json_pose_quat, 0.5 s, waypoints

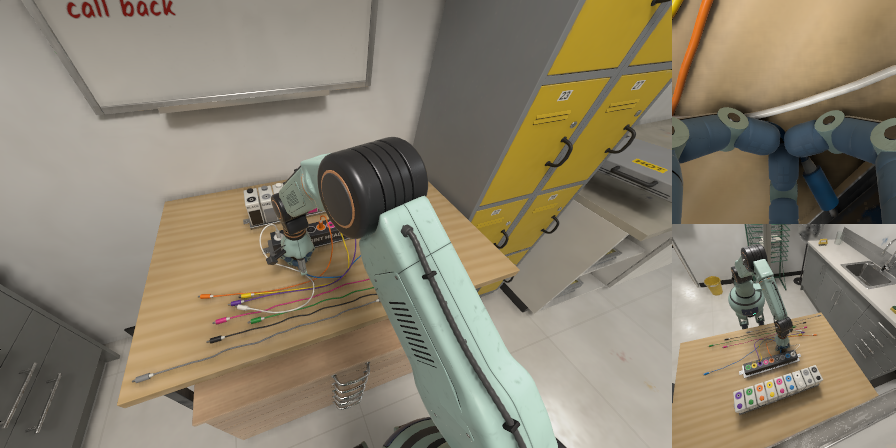R 534 139 0, -1 0 -100, 100 2 -1, 3, tips 0 -12 130, 7 5 131, -7 4 131. Base. Camera 49 184 647, 68 -23 -70, -32 -95 0
{"arm": {"position": [0.534, 0.139, 0.000], "rotation": [0.003, -0.701, -0.713, 0.002], "gripper": 0.003, "thumb": [0.000, -0.012, 0.130], "index": [0.007, 0.005, 0.131], "middle": [-0.007, 0.004, 0.131]}, "base": [0.000, 0.000, 0.000]}

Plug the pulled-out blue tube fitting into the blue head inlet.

{"arm": {"position": [0.514, 0.128, -0.002], "rotation": [0.002, -0.702, -0.713, 0.002], "gripper": 0.000, "thumb": [0.000, -0.009, 0.129], "index": [0.002, 0.001, 0.127], "middle": [-0.002, 0.001, 0.127]}}
